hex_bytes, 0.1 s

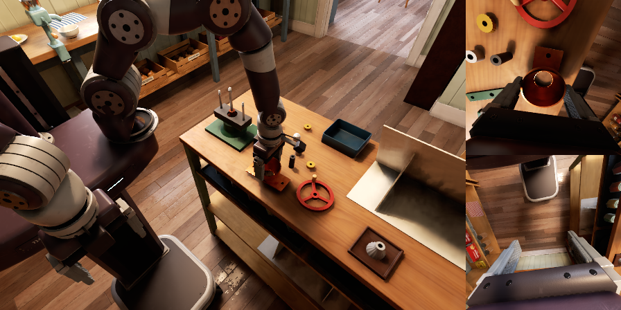R -239 428 171, 0 100 0, 66 0 75, 94. L 66 635 509, 0 100 0, -65 0 -76, 82. Base. Camera 693, -5 75 66, 100 7 0

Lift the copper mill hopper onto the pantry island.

80080080080080080000080180082C8008008003CE800800800
